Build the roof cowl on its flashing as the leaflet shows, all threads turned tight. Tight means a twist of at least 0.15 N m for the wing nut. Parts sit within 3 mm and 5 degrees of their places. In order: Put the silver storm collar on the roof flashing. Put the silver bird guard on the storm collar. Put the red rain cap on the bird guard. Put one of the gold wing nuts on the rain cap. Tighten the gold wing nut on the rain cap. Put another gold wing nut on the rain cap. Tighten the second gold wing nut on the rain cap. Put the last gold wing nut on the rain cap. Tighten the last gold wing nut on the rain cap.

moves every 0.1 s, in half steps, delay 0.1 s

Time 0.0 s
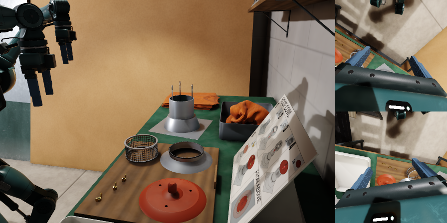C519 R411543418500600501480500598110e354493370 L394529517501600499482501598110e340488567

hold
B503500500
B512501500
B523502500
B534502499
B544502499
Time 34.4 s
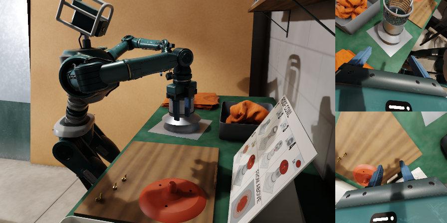C519 R511577457500600501571499570046e441532429 L504562602514569429402500481104e435522682

R475538376500484502500
R475538376498484502500
R474538380498486500500
R476536389498486500500
R477534399498484500500
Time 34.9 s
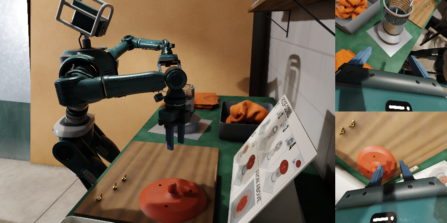C519 R504588423500600501560499580046e429540424 L504562602514569429402500481104e435522682

R482532417498488500500
R487530437498494500500
R492530460500496500500
R497528484
R500518498
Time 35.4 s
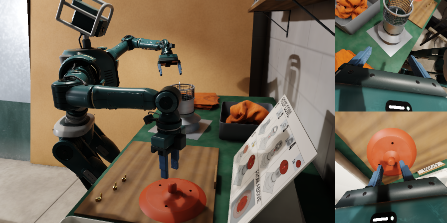C519 R499597403500600501553499585046e427542424 L504562602514569429402500481104e435522682

R502506500
hold
hold
R504510502
R508520502498498500500
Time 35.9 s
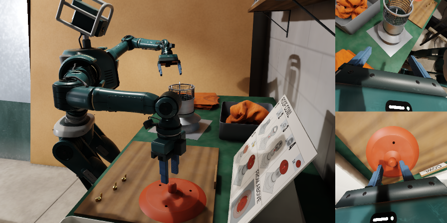C519 R499599402500600500553499585046e427542424 L504562602514569429402500481104e435522682

R508532500
R506540500
R504538500
R502526500500498500500
R500512500
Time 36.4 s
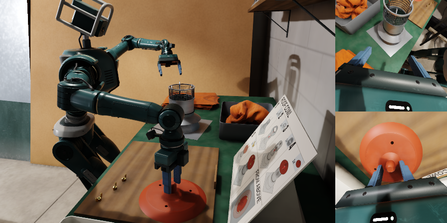C519 R501609403500600500552500585046e430543424 L505562602514569429402500481104e435522682

R498504500
hold
R500500500500500500492
hold
hold
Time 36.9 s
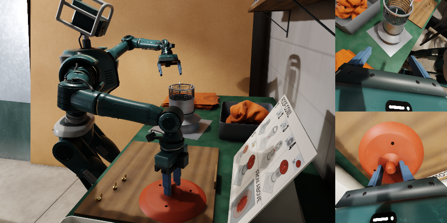C519 R501610403500600500551500586041e430543424 L504562602514569429402500481104e435522682

hold
R500500500500500500462
hold
hold
hold
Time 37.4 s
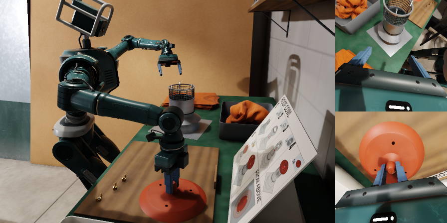C519 R501610402500600500551500586026e430543424 L504562602514569429402500481104e435522682

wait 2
R500488500
R500474502
R502450506
R503430518500502500500
R507422550500508500500
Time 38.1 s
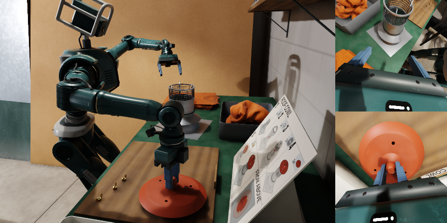C519 R501606403500600500551500586025e429543424 L505562602514569429402500481104e435522682

R511426585500512500500
R512432607500514500500
R514438617502516498500
R516440621502516500500
R514440621502516500500e535474512
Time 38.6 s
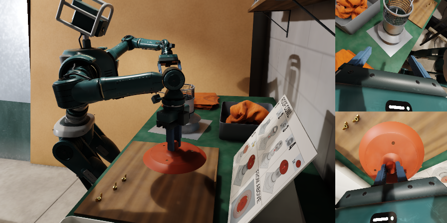C519 R503585426501600499561500580025e429540424 L505562602514569429402500481104e435522682

R513440623500516500500e537470514
R513440623500516500500e549466521
R514442621502514500500
R514442621502514500500
R514440621502516500500
